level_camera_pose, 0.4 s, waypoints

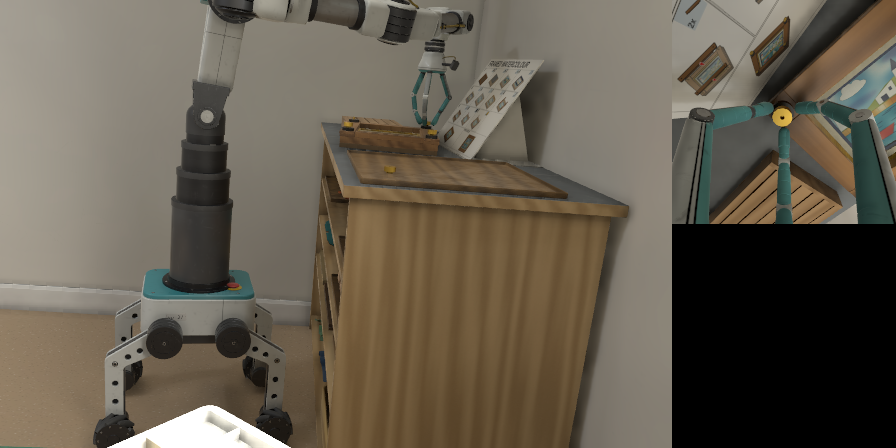R 286 149 2029, 0 100 0, -98 0 -22, 32, tips 0 -22 200, 19 11 200, -19 11 200. Base. Camera 1016, 2 23 97, 100 -8 0
R571537757500600500402500478032t500500500i500500500m500500500 B500500500

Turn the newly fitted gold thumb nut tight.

R572537757500600500475500403032
